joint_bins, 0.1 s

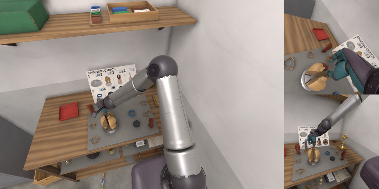R joints -9 52 35 99 67 -15 -93, 509 356 200, 3 3 -100, 72 69 5, 17, tips 15 24 124, 15 70 125, 7 44 70, -10 40 62, -22 40 56. Torso joints 880. Camera 20 146 912, 65 -7 -75, -11 -99 0

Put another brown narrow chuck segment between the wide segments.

119 139 132 105 155 107 114 47 128 128 128 128 128 128 128 128 129 128 128 128 128 128 129 128
